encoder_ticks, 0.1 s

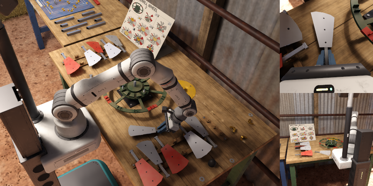R joints 27 51 96 4 66 -1, 460 -190 20, -46 31 -83, 50 87 4, 11. Torso joints 564. Base. Camera -102 -830 1202, 38 57 -73, 84 -53 2
2357,2627,3146,2091,2802,2040,11,564,0,0,2048

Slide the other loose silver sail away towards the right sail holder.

2358,2632,3142,2090,2802,2040,0,564,0,0,2048
